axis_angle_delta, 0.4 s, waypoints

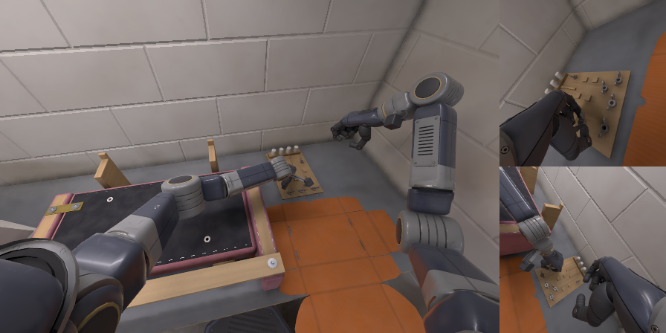R 603 -217 302, 0 0 -100, 61 79 0, 13, tips 17 27 106, 17 67 108, 6 43 74, -10 40 66, -21 39 60. L 622 -72 36, 0 0 -100, -94 35 0, 4, tips 18 -32 106, 18 -60 108, 7 -43 68, -10 -41 61, -21 -40 55. Base. Camera 113 11 700, 66 11 -75, 16 -99 0

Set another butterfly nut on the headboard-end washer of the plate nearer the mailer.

right position: 0.0 0.0 0.0; gripper: 1.3; thumb: 0.0 0.0 0.0; index: 0.0 0.0 0.0; middle: 0.0 0.0 0.0; ring: 0.0 0.0 0.0; little: 0.0 -0.1 -0.1
left position: -0.1 0.0 9.9; rotation: -0.01 -0.07 1.00 3.3; gripper: 0.2; thumb: 0.0 -0.1 0.0; index: 0.1 0.4 -0.2; middle: 0.0 0.0 0.0; ring: 0.0 0.0 0.0; little: 0.0 0.0 0.0
base: 0.0 0.0 0.0
